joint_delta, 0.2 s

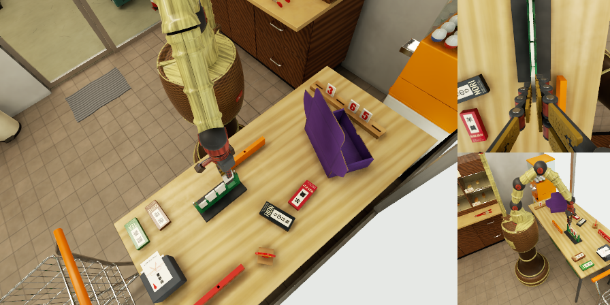R joints 50 21 29 99 0 31 -116, 373 -408 983, 0 0 -100, -92 40 0, 5. Torso joints 340. Base. Camera 669 -669 1870, -33 34 -88, 87 48 -14

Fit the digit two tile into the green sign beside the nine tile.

R500504503500500493500495 B500500500
